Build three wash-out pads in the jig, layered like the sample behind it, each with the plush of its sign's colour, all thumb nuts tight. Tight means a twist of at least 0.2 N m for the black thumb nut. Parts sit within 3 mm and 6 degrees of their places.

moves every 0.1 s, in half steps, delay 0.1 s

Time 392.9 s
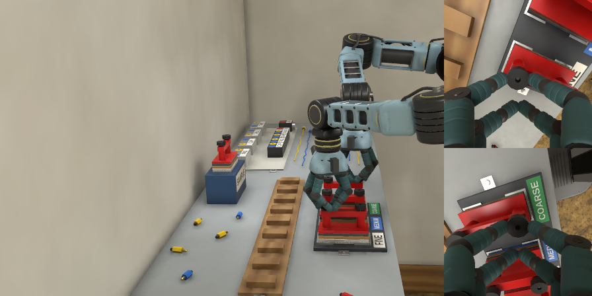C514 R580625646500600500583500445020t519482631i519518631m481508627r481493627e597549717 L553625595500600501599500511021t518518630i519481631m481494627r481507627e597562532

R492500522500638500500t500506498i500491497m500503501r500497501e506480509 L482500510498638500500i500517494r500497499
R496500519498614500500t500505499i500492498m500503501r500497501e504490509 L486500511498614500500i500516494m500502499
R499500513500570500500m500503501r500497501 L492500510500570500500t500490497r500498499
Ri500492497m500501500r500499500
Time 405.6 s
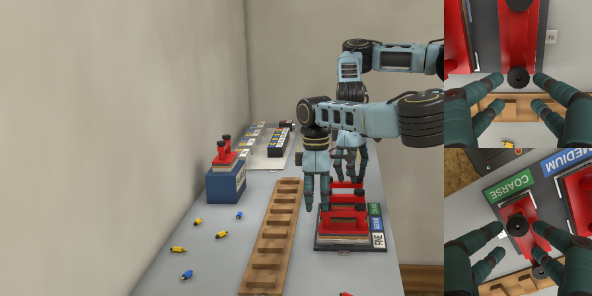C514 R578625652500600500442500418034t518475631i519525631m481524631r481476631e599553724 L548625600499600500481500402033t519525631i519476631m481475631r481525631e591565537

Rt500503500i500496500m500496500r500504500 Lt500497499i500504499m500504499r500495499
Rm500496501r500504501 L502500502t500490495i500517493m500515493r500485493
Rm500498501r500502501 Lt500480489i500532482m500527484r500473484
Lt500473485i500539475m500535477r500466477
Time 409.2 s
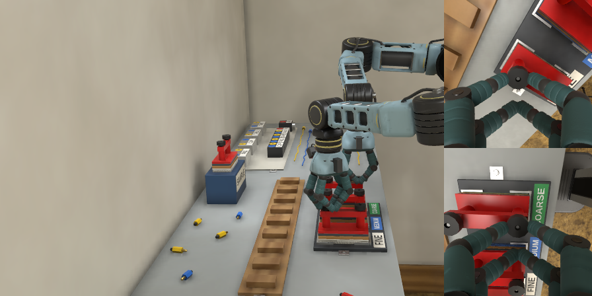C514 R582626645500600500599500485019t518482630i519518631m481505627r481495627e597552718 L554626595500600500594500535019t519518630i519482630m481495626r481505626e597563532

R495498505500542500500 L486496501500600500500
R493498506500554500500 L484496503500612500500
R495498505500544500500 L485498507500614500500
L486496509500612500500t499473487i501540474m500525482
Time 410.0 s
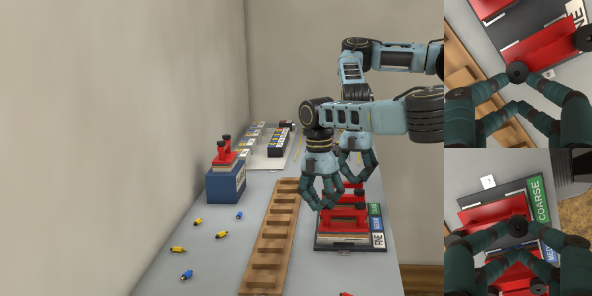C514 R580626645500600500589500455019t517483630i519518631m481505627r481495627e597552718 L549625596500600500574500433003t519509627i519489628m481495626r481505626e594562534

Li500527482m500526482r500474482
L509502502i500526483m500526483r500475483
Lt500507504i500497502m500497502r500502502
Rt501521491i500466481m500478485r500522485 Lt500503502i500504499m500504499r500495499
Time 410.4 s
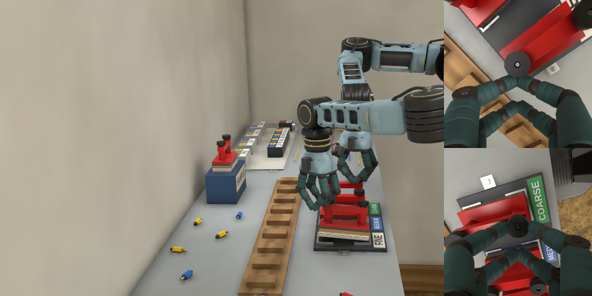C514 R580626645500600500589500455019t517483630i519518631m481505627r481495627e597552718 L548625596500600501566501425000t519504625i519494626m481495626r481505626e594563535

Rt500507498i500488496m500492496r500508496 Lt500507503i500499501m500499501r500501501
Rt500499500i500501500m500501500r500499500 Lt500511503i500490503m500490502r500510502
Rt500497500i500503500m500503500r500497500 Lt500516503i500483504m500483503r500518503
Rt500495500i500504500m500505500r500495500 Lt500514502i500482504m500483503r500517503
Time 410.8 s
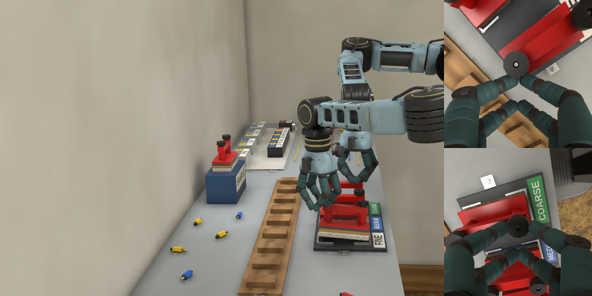C514 R580626645500600500590500455021t517482630i519519631m481506628r481494628e597552718 L548625596500600501566501425002t519511629i519492627m481492628r481508628e594563535

Rt501492500i500506499m500513502r500486502 Li500483503
Rm500514503r500485503 L504498501i500492501
Rt501498501i500503500m500513503r500487503 Li500498500
Rm500509502r500492502 Lm500499500
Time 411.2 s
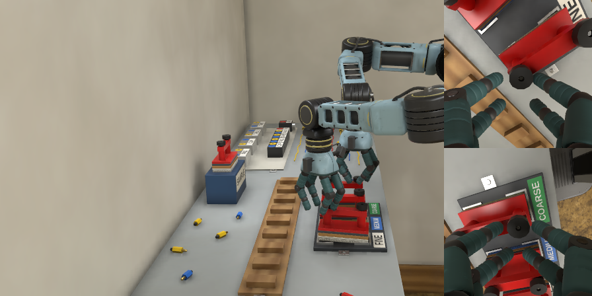C514 R580625646500600500589500455034t518474631i519525631m481516629r481484629e597552718 L549625596500600500566500424035t519525631i519474631m481476631r481524631e594563535

Rr500495501 Li500502500
Ri500499500
hold
L502496502
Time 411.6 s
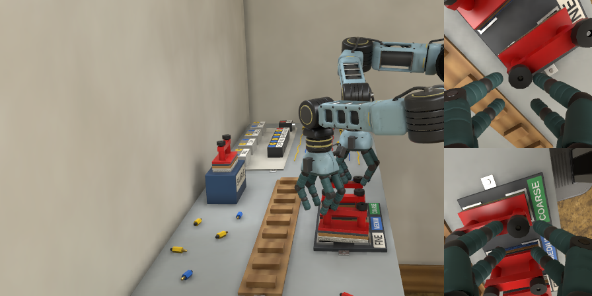C514 R580625646500600500589500455034t518475631i519525631m481524631r481476631e597552718 L549625596500600500566500425034t519525631i519475631m481475631r481524631e594563535

hold
R502496502 L502496502500494500500
R502484502 L507498496500458500500
R502468502e502482502 L513498493500416500500
R502460502e504474501 L519498492500386500500
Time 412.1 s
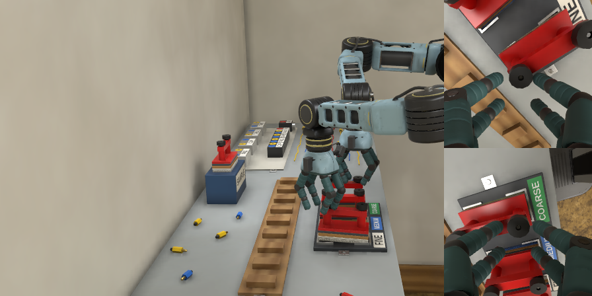C514 R580625646500600500589500455034t518475631i519525631m481524631r481475631e597551718 L549625596500600500570500429033t519525631i519475631m481475631r481524631e594563534

R502458502e504476501 L522498495500374500500e511496492
R504472501 L522498499500372500500e509498492
L523498501500372500500e507498494
L522500506500372500500e504500497
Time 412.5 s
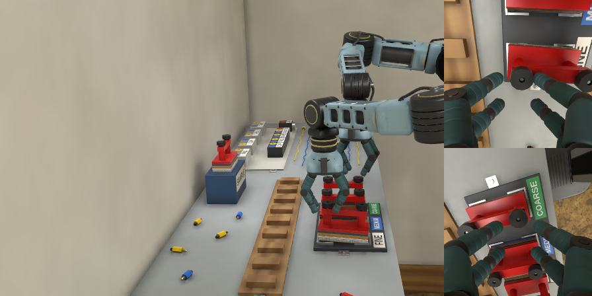C514 R580618645499600500589501455034t518475631i519525631m481524631r481475631e598547719 L552625595500600500600500492034t519525631i519475631m481475631r481524631e596562532

L522498510500372500500
L519498512500372500500
L517498515500372498500
L514498518500370498500
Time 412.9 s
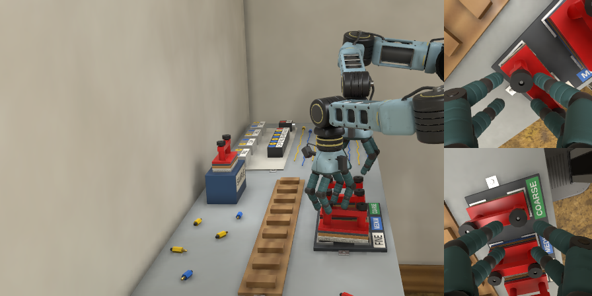C514 R580618645500600500589500455034t518475631i519525631m481524631r481475631e598547718 L555625596500600500577500563034t519525631i519475631m481475631r481524631e597562532

L510498520500378500500
L507500515500414500500
L504500509500456500500
L503498504
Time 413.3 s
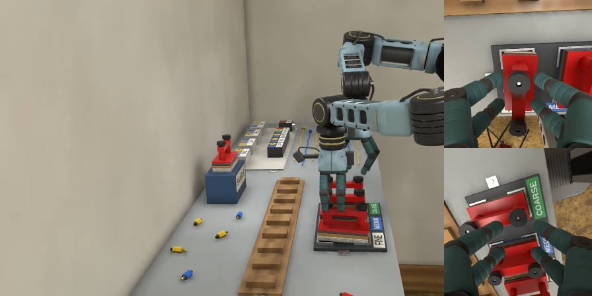C514 R580618646500600500589500455034t518475631i519525631m481524631r481475631e598547718 L557625599500600500518500598034t519525631i519475631m481475631r481524631e596564533

hold
hold
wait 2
L504500501498500500500t500489500i500512500m500512500r500489500
L506500501
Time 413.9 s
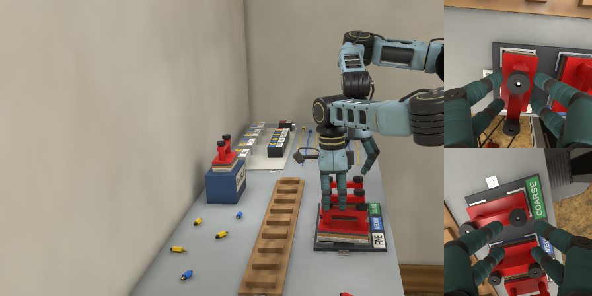C514 R580618645500600500589500455034t518475631i519525631m481524631r481475631e598547718 L557625599500600500512500599033t519525631i519475631m481475631r481524631e596564533

Lt500492500i500508500m500508500r500495500
L506500501t500494497i500512495m500510496r500489495
L508502500t500484491i500528485m500523487r500476486
Lt500474485i500540473m500534476r500464475
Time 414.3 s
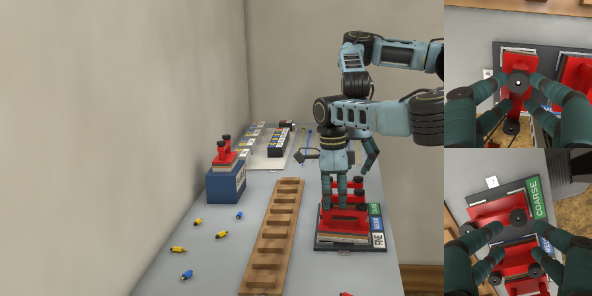C514 R580618646500600500589500455034t518475631i519525631m481524631r481475631e598547718 L558625599500600500512500599021t519519631i519482632m481487630r481513630e596564533

L508500500m500528480r500471480
L508500500500504502500t499472486i500539474m500526482r500474482
L507500494500530500500
L506500491500560500500t499473487e505494495
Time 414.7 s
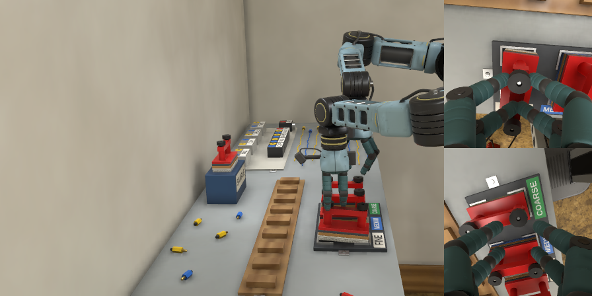C514 R580618646500600500589500455034t518475631i519525631m481524631r481475631e598547718 L558625599500600500513500599018t519518630i519484630m481495626r481505625e596564533

L504500489500576498500e503490495
L504502489500574500500
L505502493500552498500
L507502494
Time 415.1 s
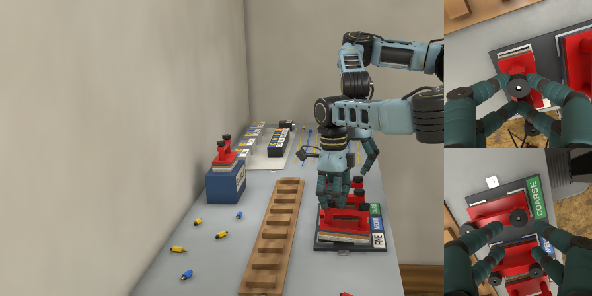C514 R580618646500600500589500455034t518475631i519525631m481524631r481475631e598548718 L557625597499600500551500586015t519516629i519484630m481495626r481505626e597562532

hold
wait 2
Lt499487495i500522490m500514492r500486492
Lt499500500i500499500m500499500r500500499
Lt500502500i500498500m500498500r500502500
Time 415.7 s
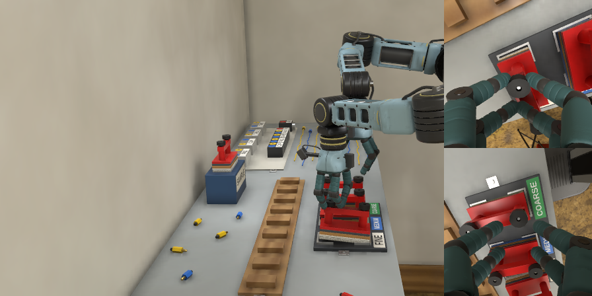C514 R580618646500600500589500455034t518475631i519525631m481524631r481475631e598548719 L557625597499600500556500583015t520516629i519484630m481494626r481505626e597562532

Lt500504500i500496500m500496500r500504500
Lt499507501i500495500m500490502r500510502
Lt499508501i500495500m500488503r500513503
Lt499505502i500496500m500487504r500513504
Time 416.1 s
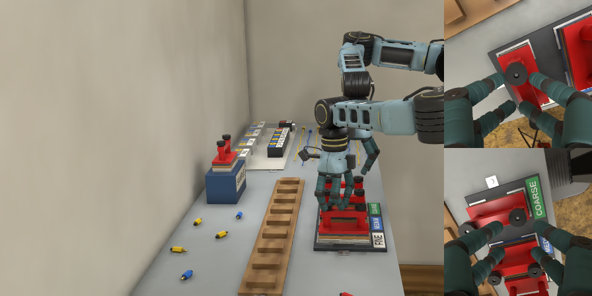C514 R580618645500600500590500455034t518475631i519525631m481524631r481475631e598548718 L558626596500600500557500582028t520521630i519477631m481488627r481511627e597562531

Lt499502501i500498500m500490503r500510503
Lr500507502
L502498502
L502496502m500498500
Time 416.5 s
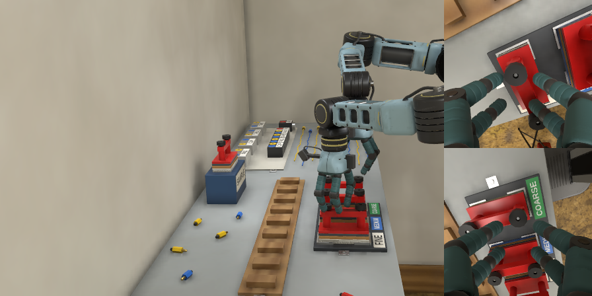C514 R580618646500600500589500455034t518475631i519525631m481524631r481475631e598548719 L558626597500600500557500582034t518525631i519475631m481477631r481522630e597562532

hold
Lm500499500
hold
L503498505500476502500
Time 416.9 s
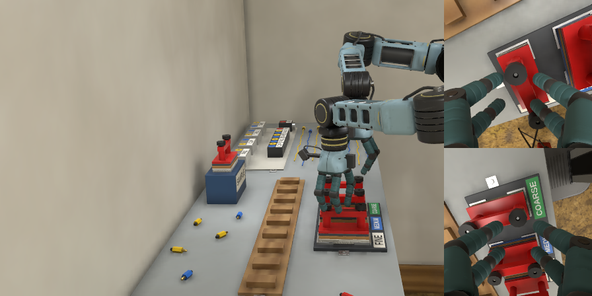C514 R580618645500600500589500455034t518475631i519525631m481524631r481475631e598548719 L558625597500600500557500582034t518525631i519475631m481476631r481524631e597562532

L506498511500436502500
L509498512500422502500
L506498511500442500500
hold
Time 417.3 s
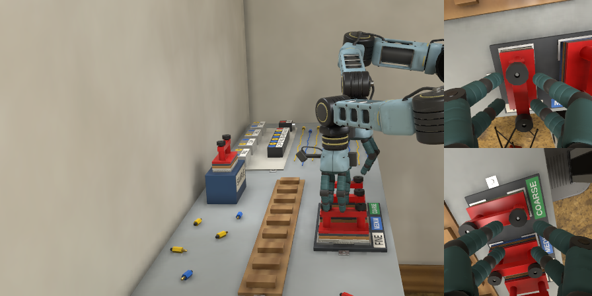C514 R580618645500600500589500455034t518475631i519525631m481524631r481475631e598548719 L559625598499600500528500596034t518525631i519475631m481476631r481524631e597563532

hold
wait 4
L504498501
hold
hold
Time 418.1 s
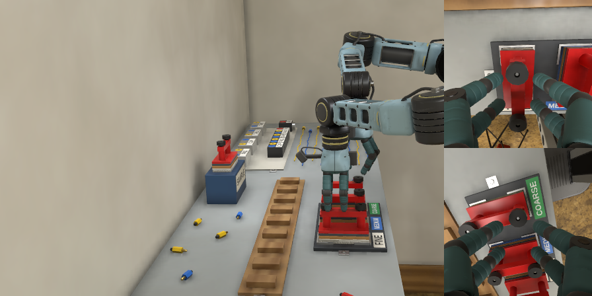C514 R580618645500600500589500455034t518475631i519525631m481524631r481475631e598548719 L559625598500600500522500598034t518525631i519475631m481476631r481524631e596563532

hold
L500500502t500494500i500506500m500505500r500495500
Lt500488500i500512500m500511500r500489500
L498500502t500491500i500509500m500508500r500492500
L498500502t500493498i500511497m500512497r500489497
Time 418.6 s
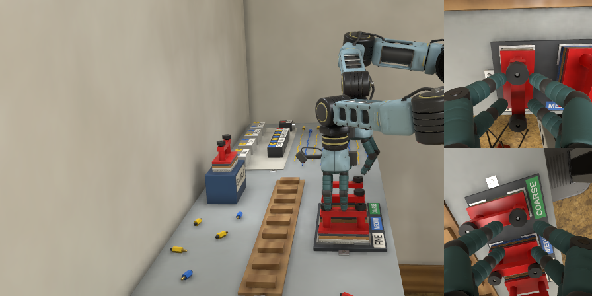C514 R580618645500600500589500455034t518475631i519525631m481524631r481475631e598548719 L559625598500600500522500598021t518518631i519480631m481481631r481518631e596563532

L498500500t500486493i500524489m500521490r500479490
L498502500t500477487i500536478m500532480r500469480
L496502501t500475485i500539474m500530478r500470479
L496500501500504500500t501473486i500540474m500527481r500473482
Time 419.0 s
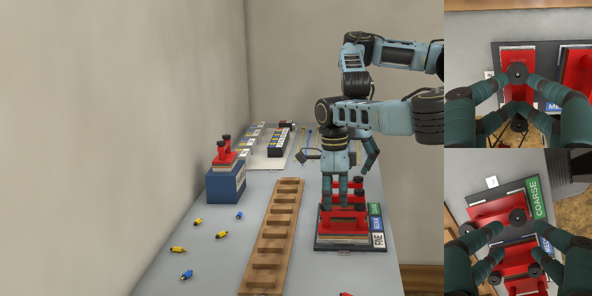C514 R580618645500600500589500455034t518475631i519525631m481524631r481475631e598548719 L558625598500600500522500598016t518516630i519483630m481495626r481505626e596563532

L495500497500530500500
L494500493500560500500m500526482
L494500491500576500500r500474482
L494500491500574500500
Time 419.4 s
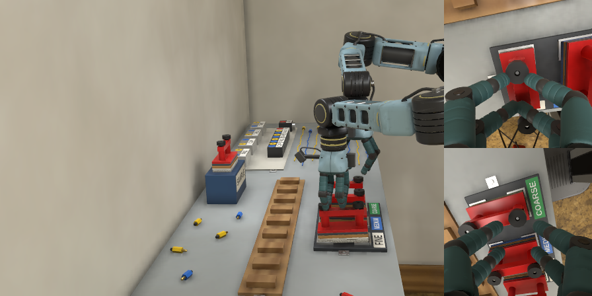C514 R580618645500600500589500455034t518475631i519525631m481524631r481475631e598548718 L557625597500600500541500591014t519514629i519484630m481495626r481504626e596563532

L495500497500550500500
Lt499477488m500527481
Li500526482m500528481
Lt499485493i500524485m500526483r500475484
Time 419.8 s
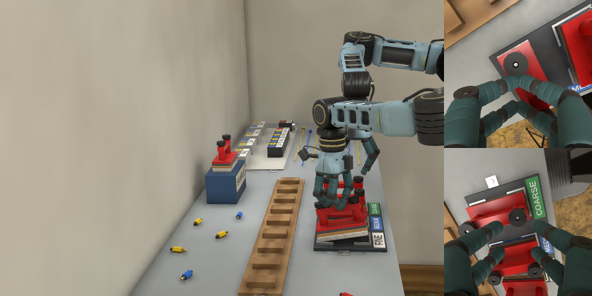C514 R580618645500600500589500455034t518475631i519525631m481524631r481475631e598548719 L557625596500600500564500577000t519506626i519496626m481495626r481504626e597563532

Lt500486494i500523486m500525485r500477485
R500494502t500494500i500505500m500506500r500494500 Lt500487494i500521487m500523485r500478486
R500468502t500483500i500517500m500518500r500482500 Lt500502503i500506499m500507498r500493499
R500440502t500471500i500529500m500529500r500471500 Lt500531509i500469510m500470509r500531510
R500420502t500465500i500537500m500537500r500463500 Lt500552507i500446506m500447506r500553506
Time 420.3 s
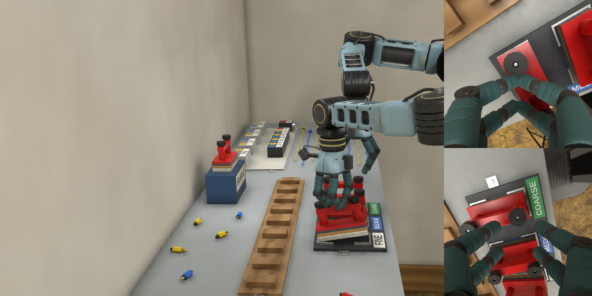C514 R580617645500600500589500455043t518470632i519529631m481529631r481471631e598547719 L557625596500600500565500576000t519506627i519495627m481495627r481505627e597563532

R502420502r500472499 Lt500554504i500436502m500442502r500563500
R500446502t500485499r500483499 Lt500551492i500451495r500563490
Lt499533487i500477494r500549483
R504490501 Lt499521489i500493497r500535483
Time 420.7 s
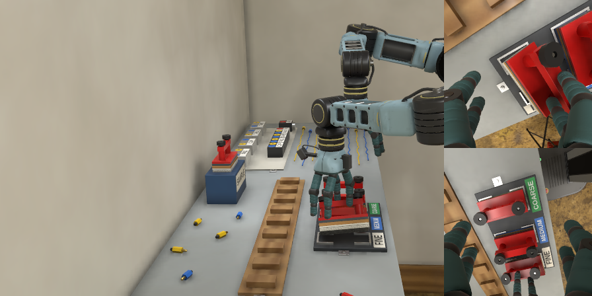C514 R580604646500600500589500455112t518435632i519564632m481564632r481437631e599542719 L556625596500600500565500576105t519561633i519441634m481443634r481555634e597563532

Rr500499500 L506492499t500502499r500505497
L506470499t500490505r500489506
L506440501t500487507r500482510
L515408501r500486507
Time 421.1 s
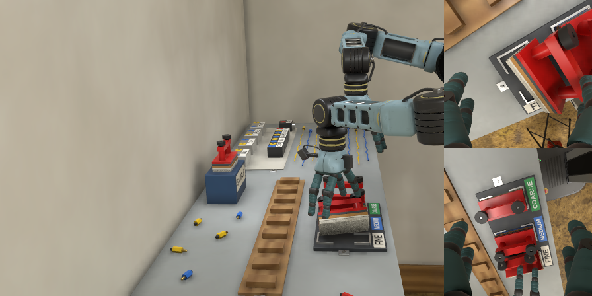C514 R580603645499600500589501455112t518434631i519566631m481566631r481434631e600541719 L557624596500600500565500576112t519575627i519434631m481435632r481580624e597563532

L530388498t500496502e512466491
L554386493e523462483
R504500501 L577398488
L585432486
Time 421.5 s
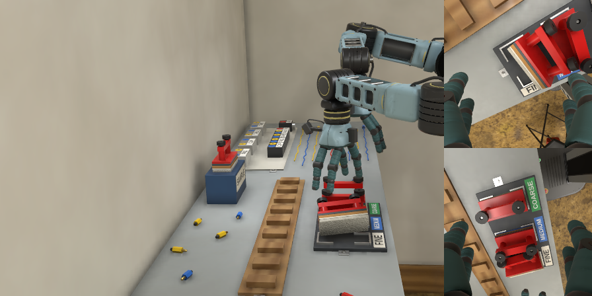C514 R580603646500600500589500455112t518434631i519566631m481566631r481434631e600541719 L561607596499600500565500576112t519566631i519434631m481434632r481567631e600558530

L577462488
L552486493
L526494499
hold
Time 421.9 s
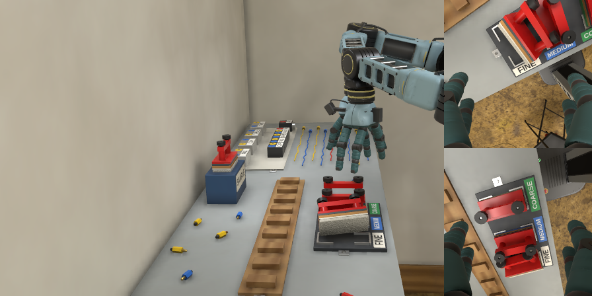C514 R581603645500600500589500455112t518434631i519566631m481566631r481434631e600541719 L573598593499600500565501576112t519566631i519434631m481434632r481566631e606555525

hold
hold
L496516503500486500500t500494500i500507500m500505499r500494500
L487532505500472500500t500488500i500513500m500511499r500488500
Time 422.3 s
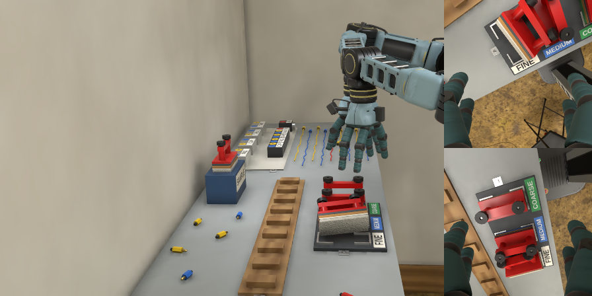C514 R580603646500600500589500455112t518434631i519566631m481566631r481434631e600541719 L574598593500600500565500576112t519566631i519434631m481434632r481566631e606555525

L477548509500460500500t500488500i500513501m500511500r500488500
L473552510500456500500t500489500i500512500m500511500r500489500
L474554512500454500500t500490500i500510500m500511500r500489500
L475554509500454502500t500493501i500512501m500512501r500489501
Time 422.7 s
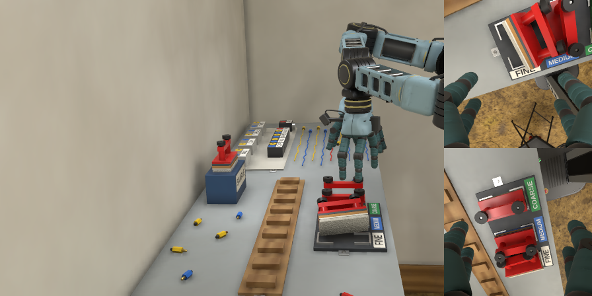C514 R580603645500600500589500455112t518434631i519566631m481566631r481434631e600541719 L571605594501600500548500588091t519553631i519446631m481445631r481554631e604557526

L475554509500454502500t500497500i500503500m500503500r500497500
L475554509500454502500t500497500i500505500m500504500r500496500
L477552509500456502500t500485499i500521498m500521498r500479498
L480546510500462502500t500499499i500500499m500501499r500499499
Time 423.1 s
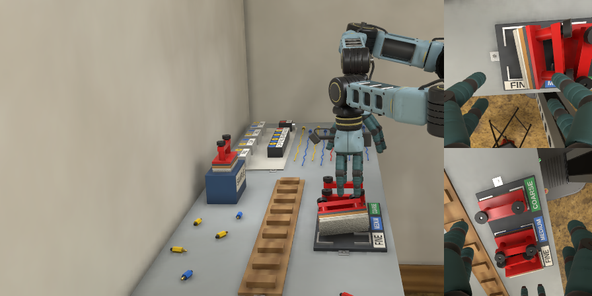C514 R580603645500600500589500455112t518434631i519566631m481566631r481434631e600541719 L566615595501600500522500598076t519547632i519454632m481453632r481547632e601560528

L487528507498474502500
Li500489500m500490500
Lt500504500
L502498502500500500500
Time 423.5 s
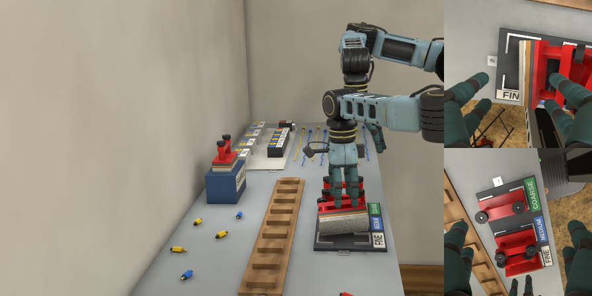C514 R580603645500600500589500455112t518434631i519566631m481566631r481434631e600541719 L563621597500600500504500600072t519545631i519457631m481457631r481543631e599562530

hold
hold
L503518504
L503536504
